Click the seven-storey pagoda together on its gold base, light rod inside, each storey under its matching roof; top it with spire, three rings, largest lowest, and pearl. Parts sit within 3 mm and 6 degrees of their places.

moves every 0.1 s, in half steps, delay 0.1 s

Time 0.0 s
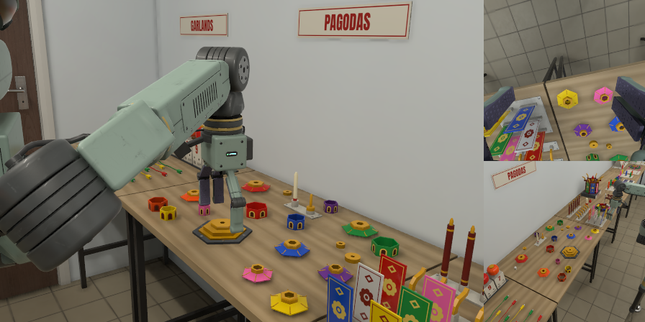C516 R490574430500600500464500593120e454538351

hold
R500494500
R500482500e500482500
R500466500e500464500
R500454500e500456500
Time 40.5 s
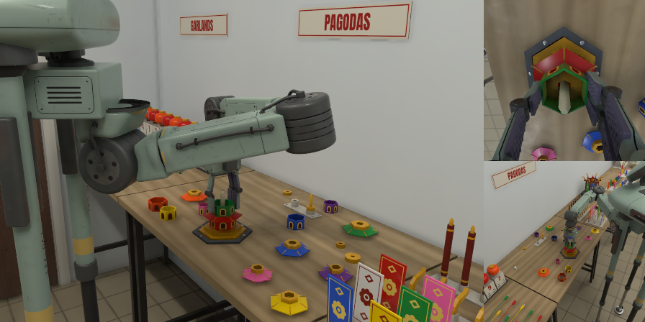C516 R485606529500600500583500555054e526537448

R500510500
R500504500
R500500500498500501512
hold
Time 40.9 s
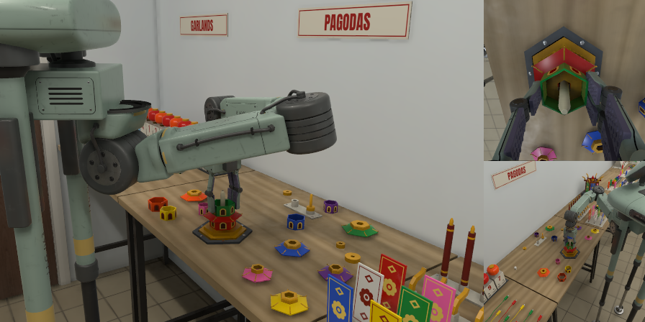C516 R485605529500600500583500555054e526537448

hold
hold
hold
hold
hold
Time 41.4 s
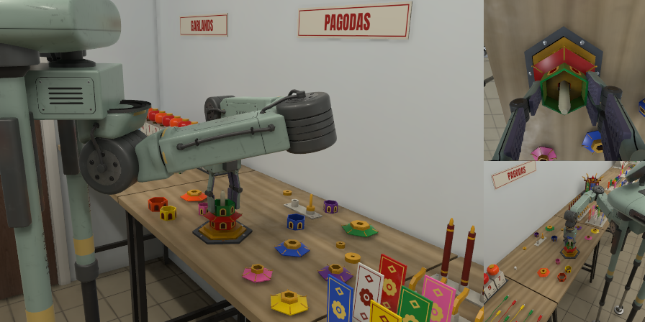C516 R485605529500600500583500555056e526536448

hold
R500498500
R500488500
R500474500
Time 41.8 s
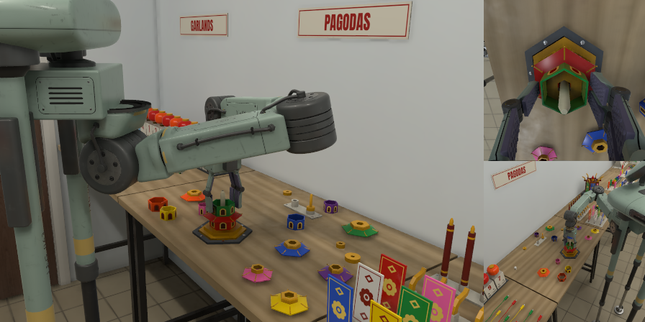C516 R485605529500600499583501555067e526536448

R501452502
R503434501501500502492
R511438499501502502500
R525454501500504500500
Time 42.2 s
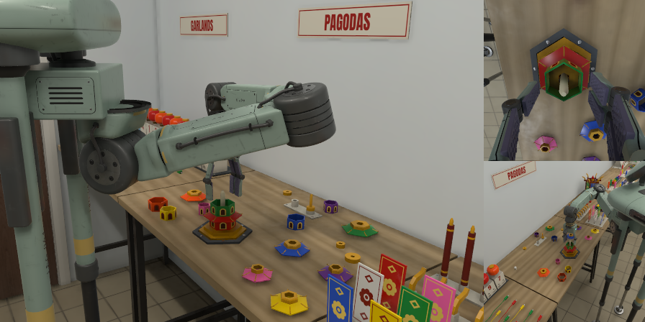C516 R486593529499600500584501555063e524531446

R552478501498508501500
R580498502498512501500
R595514502500514500500
R601520501499514498500
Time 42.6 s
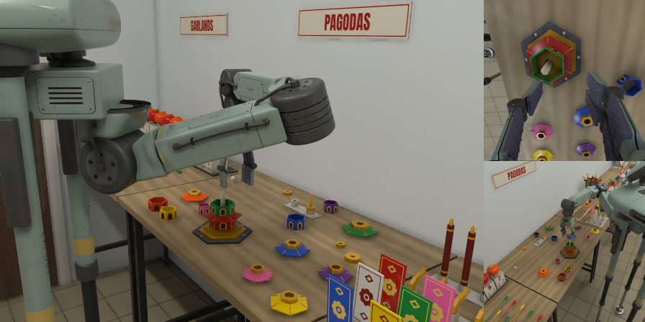C516 R496589529499600499586501550058e523531443

R599524501499514498500
R602526502501516497500
R602526502502516499500
R604524501502516499500
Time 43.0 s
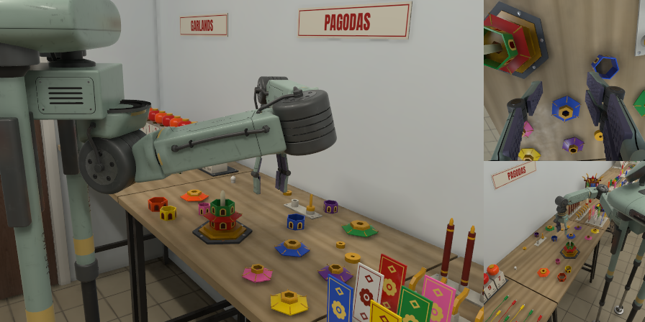C516 R518594530499600499592501540058e524535440

R604524501501516497500
R602526502499516498500
R599524501499516498500
R599524501501514497500
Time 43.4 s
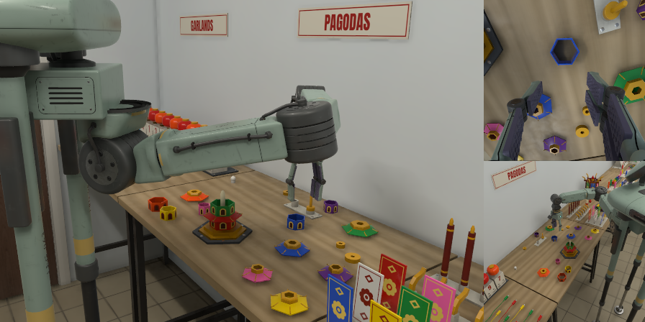C516 R541599530498600499596502529058e525540442

R600524503501514497500
R601524505501516497500
R593524502501514497500
R581520502501512497500
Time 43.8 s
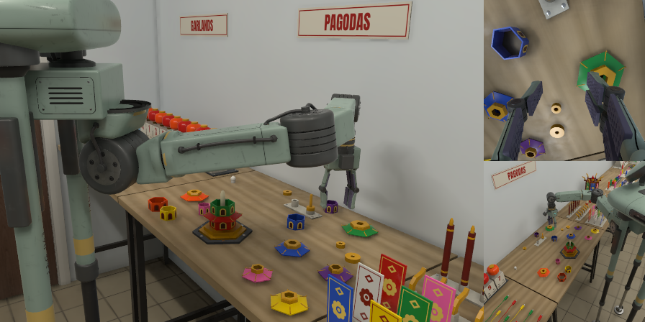C516 R565605531498600500599502516058e528545451

R559514502498508496500
R535508503498506496500
R515504504
hold
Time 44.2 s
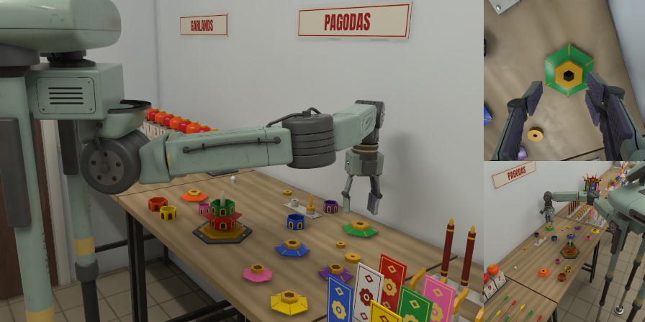C516 R577608531499600499599501510058e528546456

hold
R500500500
hold
R501510502502500499500
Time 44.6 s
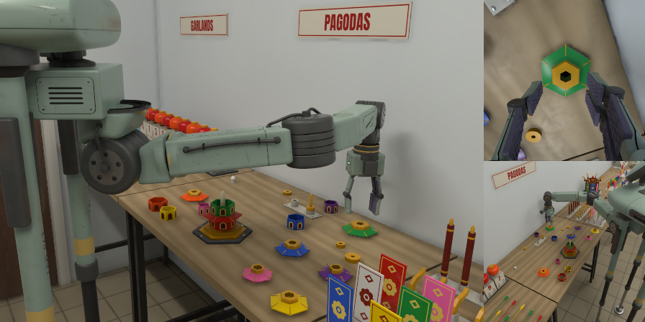C516 R577608531500600499599501510058e528546456

R502522504
R502536504
R502540504502498499500
R501532502
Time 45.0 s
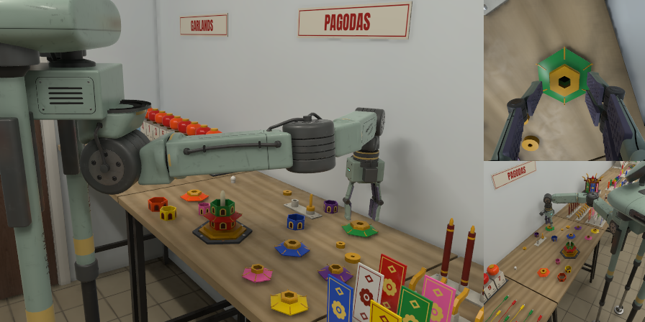C516 R577614532500600500599500510058e529549456

R501520502
R500510500
hold
hold
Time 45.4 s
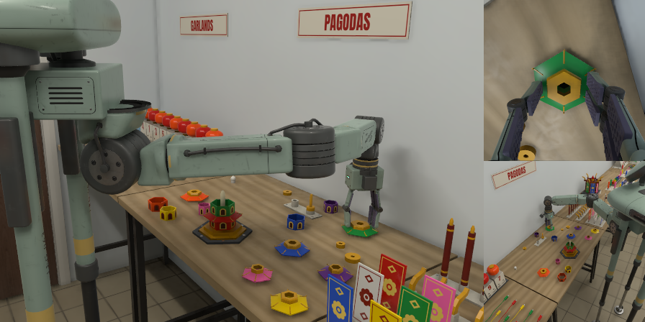C516 R577618532500600500599500511059e529551455

R500500500500500500460
R500500500500500500460
R500500500500500500460
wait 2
R500500500500500500460
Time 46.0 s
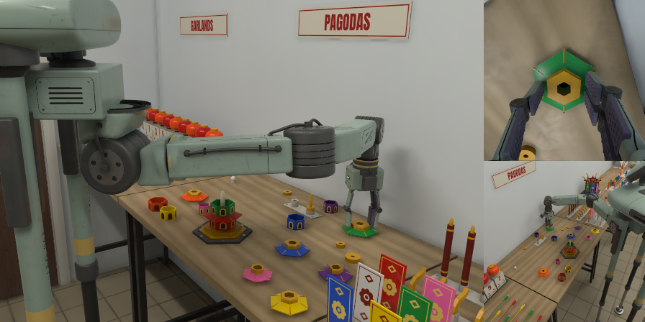C516 R577618532500600501599500511051e529551455

R500500500500500500460
R500500500500500500490
R500500500500500500490
R500500500500500500490
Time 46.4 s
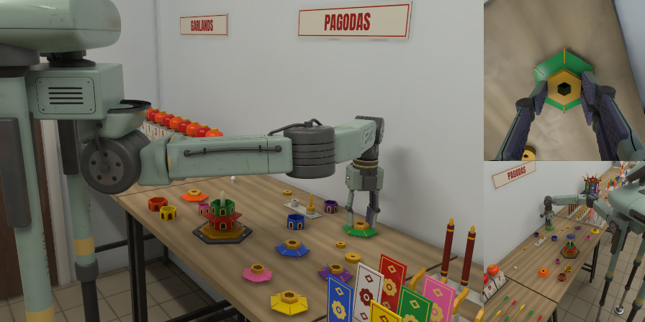C516 R577618532500600501599500511044e529551455

hold
hold
hold
hold
R500488500
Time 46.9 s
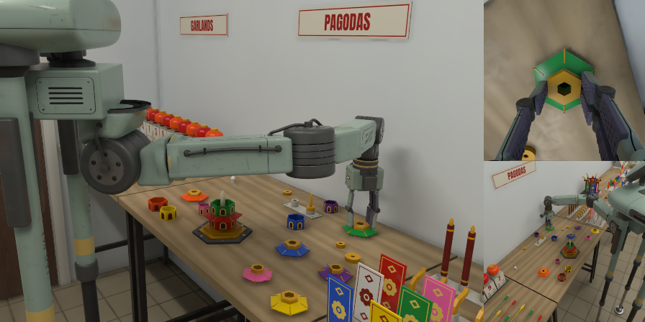C516 R577618532500600501599500511044e529551455

R498472501
R489452501
R475442499498496501500
R445448498498492501500e494474474
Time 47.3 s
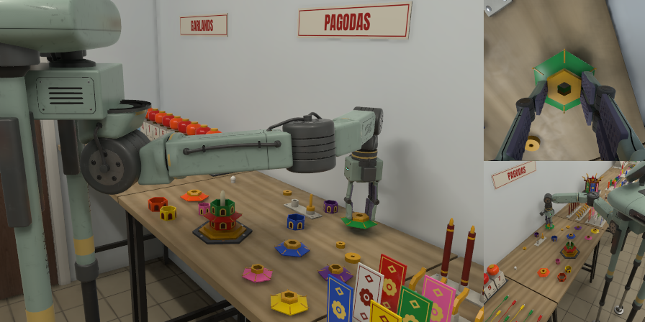C516 R575609532500600500599500512044e528546454

R417460499500488500500e493480459
R404466497500486500500
R400468497499484503500
R398470498499484503500
